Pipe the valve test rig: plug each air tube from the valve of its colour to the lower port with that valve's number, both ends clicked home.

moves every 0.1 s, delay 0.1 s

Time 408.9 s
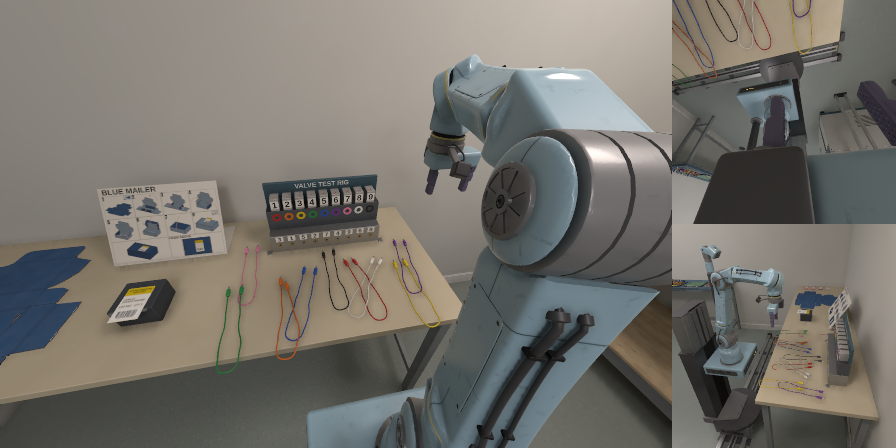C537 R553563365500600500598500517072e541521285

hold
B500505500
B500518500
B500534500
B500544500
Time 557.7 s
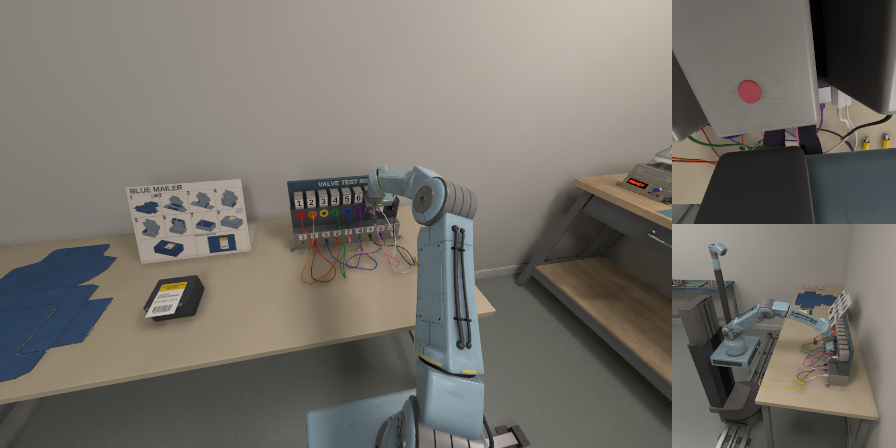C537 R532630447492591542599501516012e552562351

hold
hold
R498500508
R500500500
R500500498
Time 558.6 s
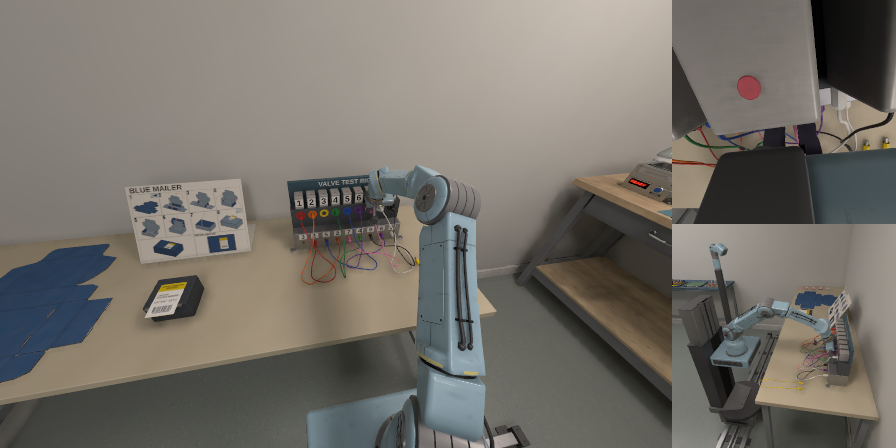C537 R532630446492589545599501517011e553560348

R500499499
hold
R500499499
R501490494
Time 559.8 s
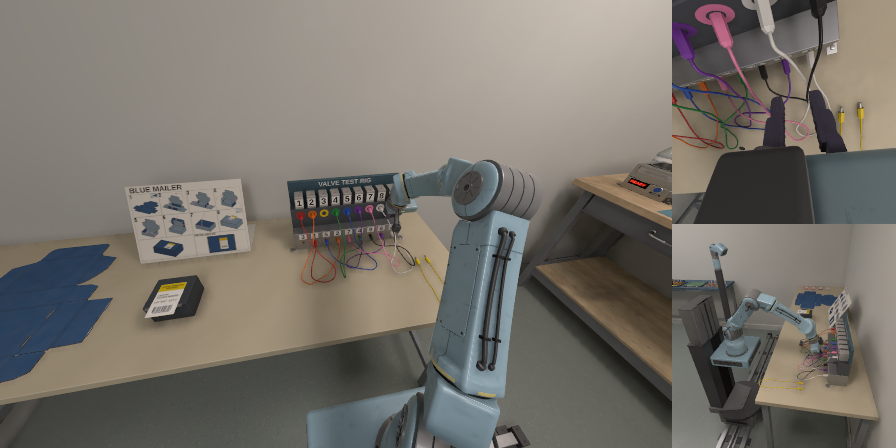C537 R551626426494589545599500513026e564545331

R535521469499503500500
R535523469499502500500
R534525470499502500500
R529532475500503500500
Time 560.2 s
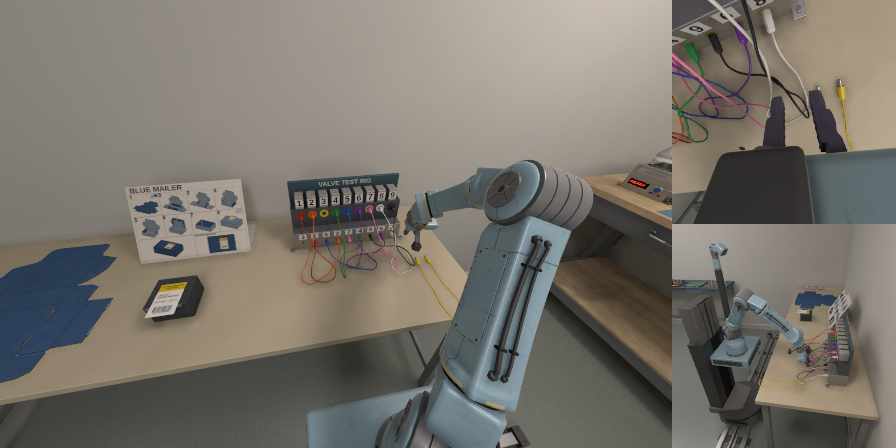C537 R566635412496590544600501509026e573543324

R522539481500503500500
R512538489499502500500
R505531495499502499500
R501519499
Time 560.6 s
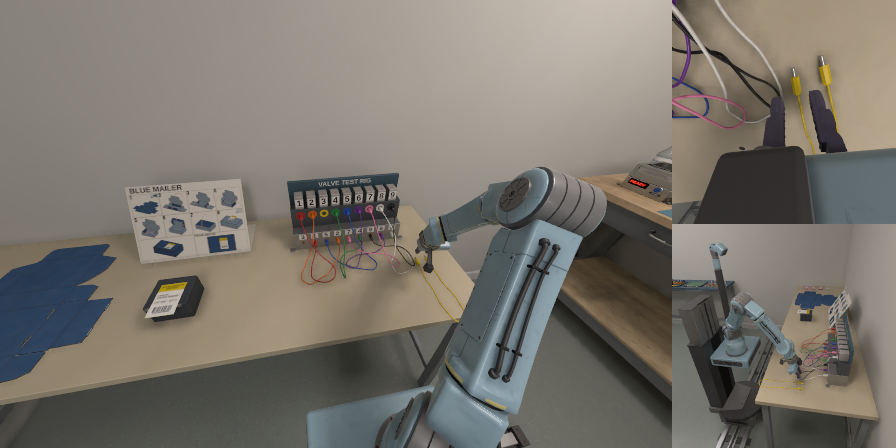C537 R576650404497590544600501505026e578547325

hold
hold
R500499500
R500502500500500500492
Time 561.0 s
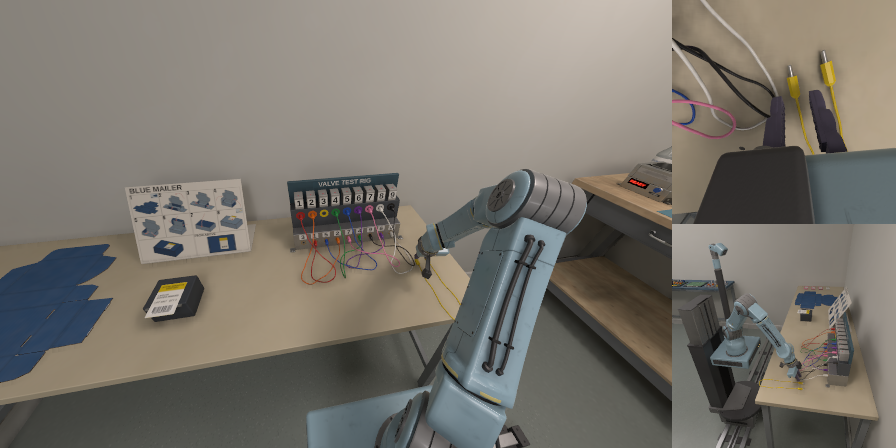C537 R576655403498590544600500504026e577548328

R501510503500498500500
R501520505500496500500
R501522504
R500517501500499500500
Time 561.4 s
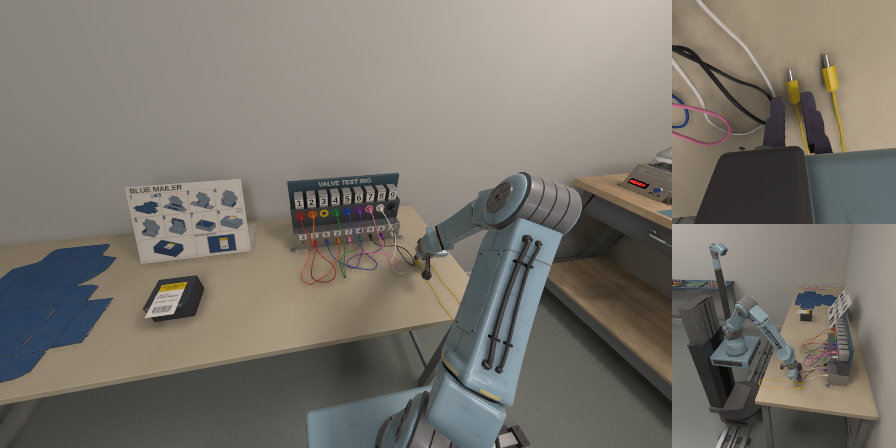C537 R577659404497590544600500507018e578552331

R501511500
R502506500
R501502500
R500501500
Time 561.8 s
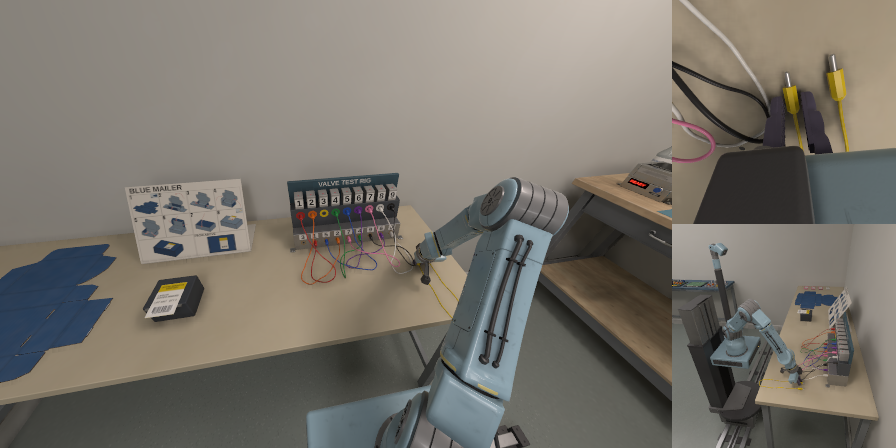C537 R577665405497590544600500508018e579555334

hold
hold
R500500500500500500482
hold
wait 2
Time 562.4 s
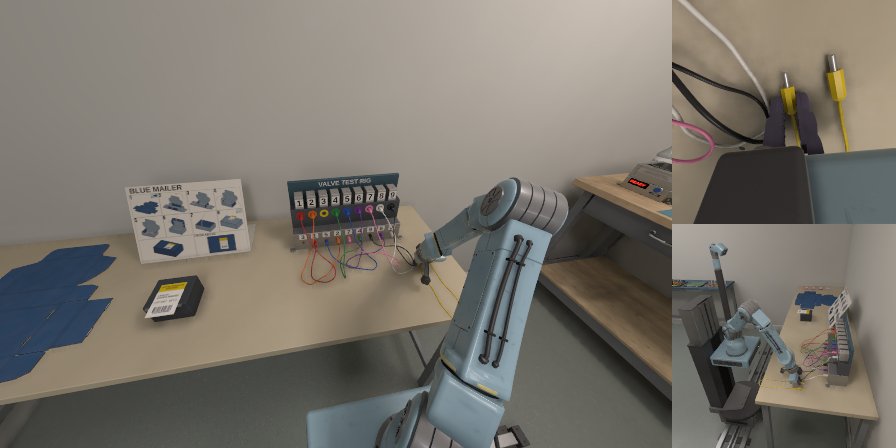C537 R577665405497590544600500507012e579555334

hold
hold
R499494497
R498482490
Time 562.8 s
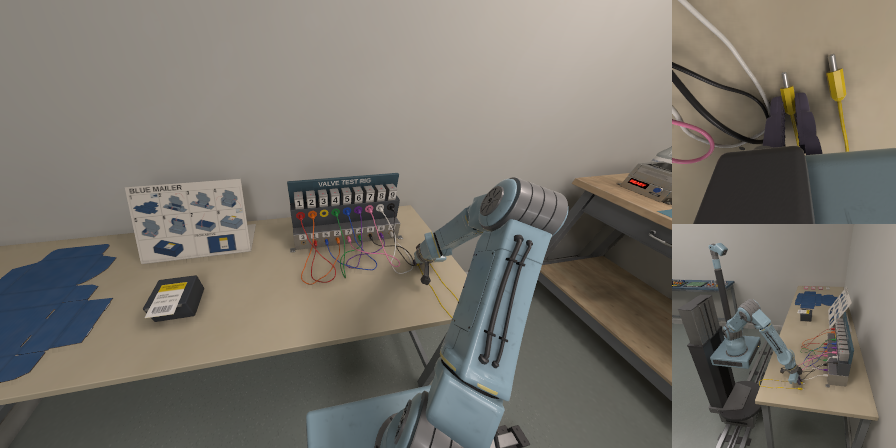C537 R577665405497590544600500507011e579555334

R490474480500499500500
R478474471
R467476467500499501500
R463476467
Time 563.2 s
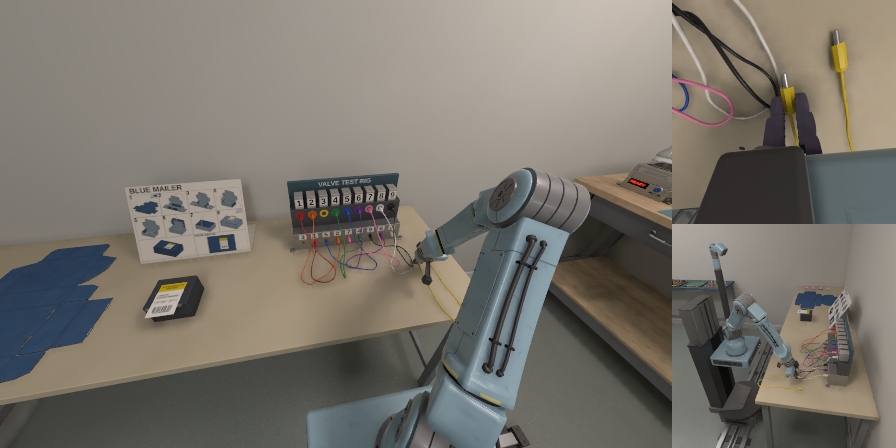C537 R572656397496590544600500508011e575546326

R461478471500498500500
R455480476
R452482481
R449484488500499500500
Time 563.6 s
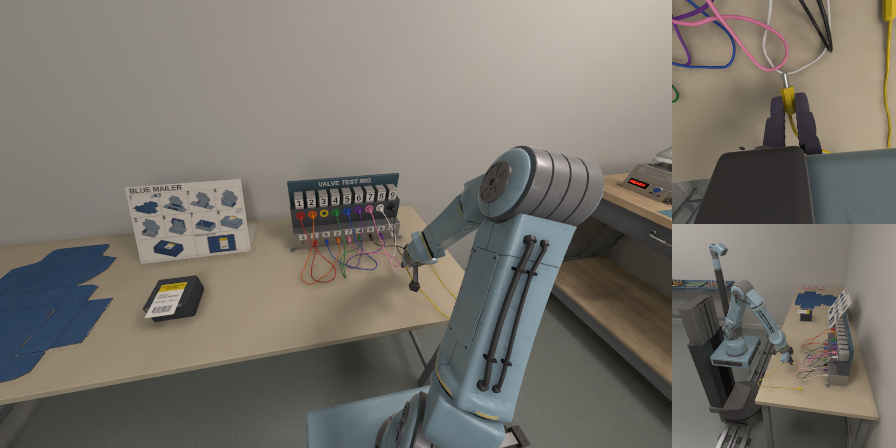C537 R555646384495590544599500510011e560534316

R447486492
R446486494500498500500
R446486494e468494488
R446487495
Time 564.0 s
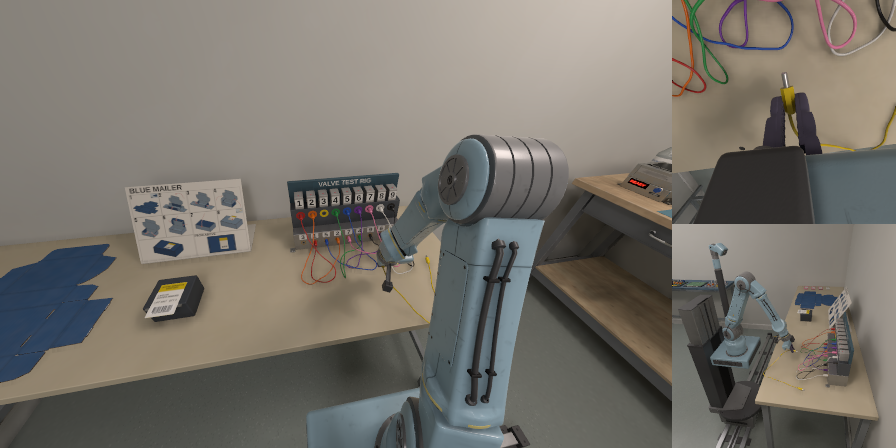C537 R533640379495589544599500512011e542528310

R447487501500499500500
R449487510
R460491524500499501500
R470493538500498501500
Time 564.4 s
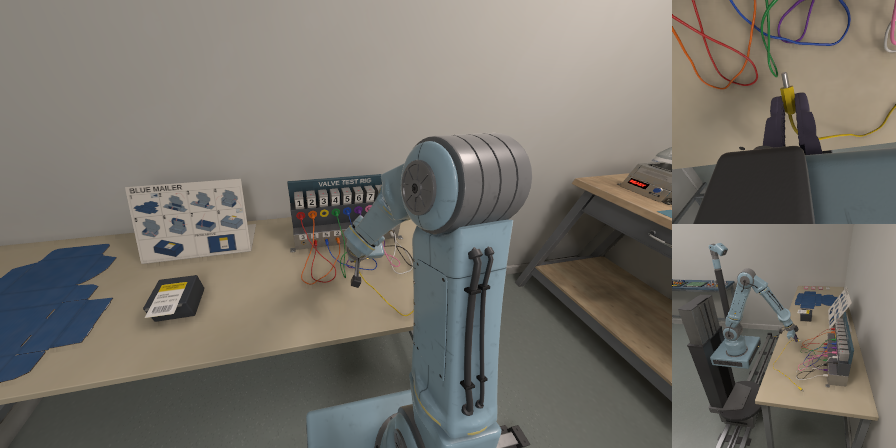C537 R510634380494590544599500513011e530528307

R476494548
R478495551
R478495550501499500500
R478494551
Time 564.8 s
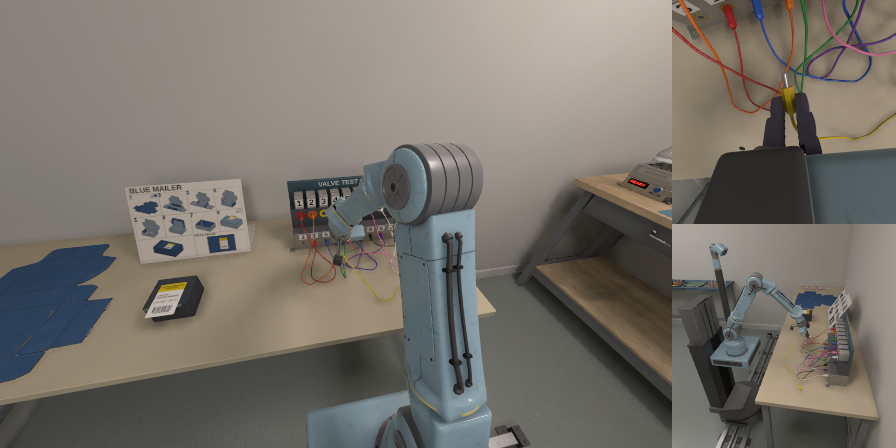C537 R498631399492590544599501515011e527534320

R478495550
R480496549500499500500
R484500545
R489504537
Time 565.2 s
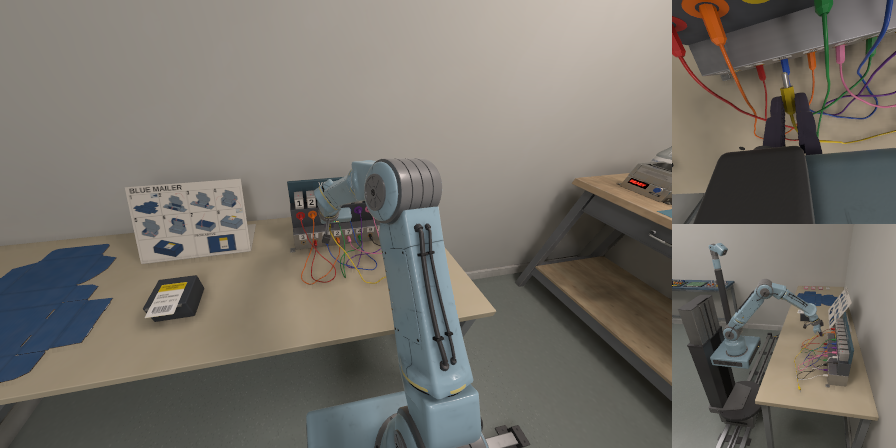C537 R489629420492590544599501516011e524545334

R494505523
R498502510
hold
hold
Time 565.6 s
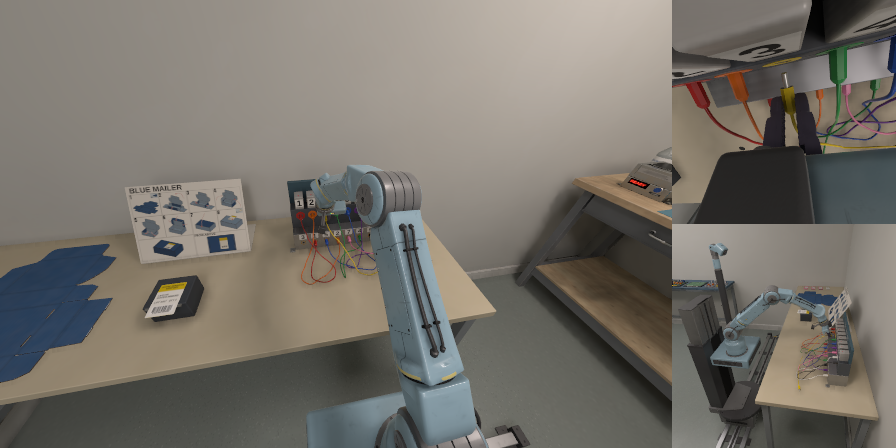C537 R486630431492590544599501517011e522553342

hold
R499500503
R499501506
R499501507
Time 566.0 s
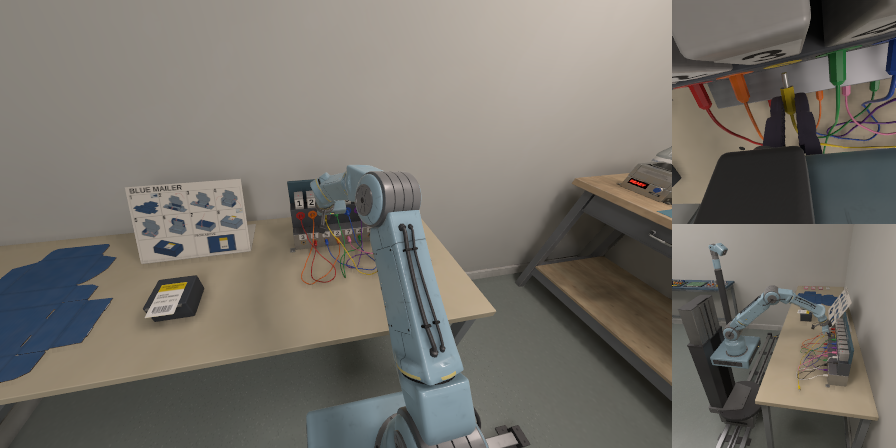C537 R486630432492589544599501517011e522553342

R499500507
R498500511
R497501515
R497500518
